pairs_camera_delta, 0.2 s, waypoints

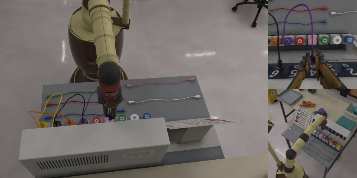R -105 106 1060, -8 56 82, 98 -8 15, 13. Base. Camera 1904, 8 -56 -82

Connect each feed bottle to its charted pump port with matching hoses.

position x=-1 y=+17 z=+13 rotation rx=-0.8 ry=-0.2 rz=-0.3 grip=-13 | base forward=+0 left=+0 turn_left=+0.0
